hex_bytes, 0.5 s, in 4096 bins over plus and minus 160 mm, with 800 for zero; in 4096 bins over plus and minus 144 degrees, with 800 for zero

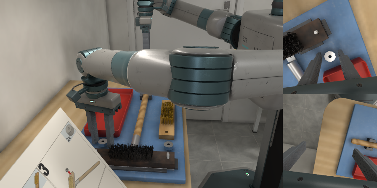R 13 337 1124, 0 100 0, -6 0 -100, 128. L -138 471 633, 0 100 -1, -91 0 41, 45. Camera 505, -2 44 90, 100 4 0

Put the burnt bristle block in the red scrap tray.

80080080080080080000084568F5608008018BC783
